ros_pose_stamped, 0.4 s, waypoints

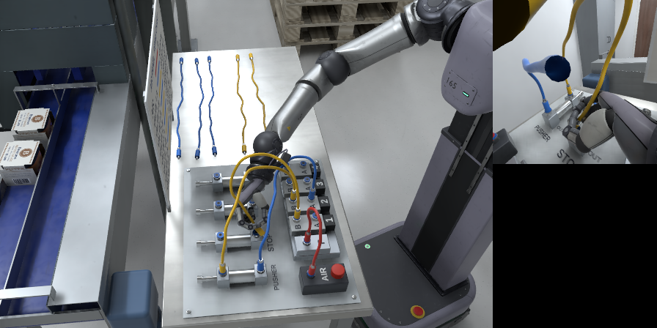R 635 26 65, 2 85 -53, 100 -2 0, 0, tips 17 33 89, 18 42 89, 5 37 56, -8 34 50. Base. Camera 897 544 893, -29 -62 -73, -91 42 -1
pose: {position: {x: 0.6350, y: 0.0260, z: 0.0654}, orientation: {x: -0.624, y: -0.611, z: -0.349, w: 0.340}}
gripper: {position: 0.0000}
thumb: {thumb_x: 0.0166, thumb_y: 0.0332, thumb_z: 0.0886}
index: {index_x: 0.0176, index_y: 0.0418, index_z: 0.0891}
middle: {middle_x: 0.0051, middle_y: 0.0373, middle_z: 0.0565}
ring: {ring_x: -0.0082, ring_y: 0.0336, ring_z: 0.0500}
base: {forward: 0.0000, left: 0.0000, turn_left: 0.000}

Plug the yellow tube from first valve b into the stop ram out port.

pose: {position: {x: 0.6350, y: 0.0258, z: 0.0601}, orientation: {x: -0.625, y: -0.611, z: -0.348, w: 0.340}}
thumb: {thumb_x: 0.0165, thumb_y: 0.0461, thumb_z: 0.0819}
index: {index_x: 0.0188, index_y: 0.0315, index_z: 0.0833}
middle: {middle_x: 0.0051, middle_y: 0.0374, middle_z: 0.0532}
ring: {ring_x: -0.0082, ring_y: 0.0346, ring_z: 0.0480}
base: {forward: -0.0001, left: 0.0001, turn_left: 0.000}
